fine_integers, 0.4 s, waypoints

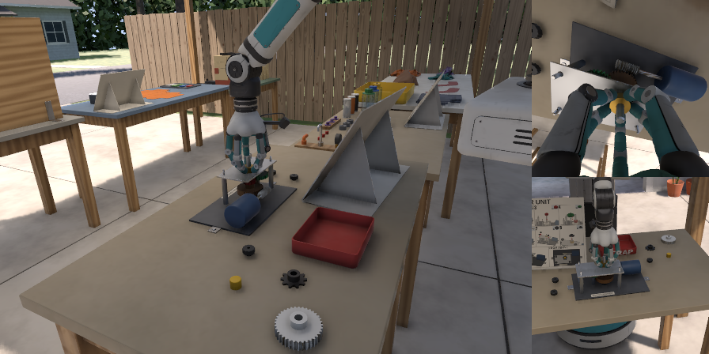R 679 119 107, 0 0 -100, 38 93 0, 27, tips 0 -22 146, 20 -6 147, 13 18 147, -12 17 147, -21 -7 147. Camera 44 775 438, 61 -70 -37, -76 -65 -3
67937,11928,10680,6046,30799,-20,2696,0,-2185,14646,2014,-622,14678,1293,1751,14689,-1234,1678,14672,-2082,-691,14691

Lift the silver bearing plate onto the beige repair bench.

67966,11924,11094,6048,30799,-22,953,0,-543,13739,-82,-5,13380,-230,-280,13277,236,-299,13238,92,58,13358
